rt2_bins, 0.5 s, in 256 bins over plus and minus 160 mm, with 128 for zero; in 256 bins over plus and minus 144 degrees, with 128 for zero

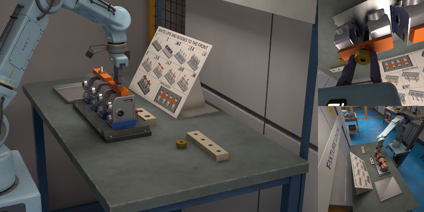R 547 264 187, 0 1 -100, 11 99 1, 33. Base. Camera -62 -1403 707, 40 86 -33, 91 -42 0

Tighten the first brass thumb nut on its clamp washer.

0 138 119 128 128 128 72 250 128 128 128
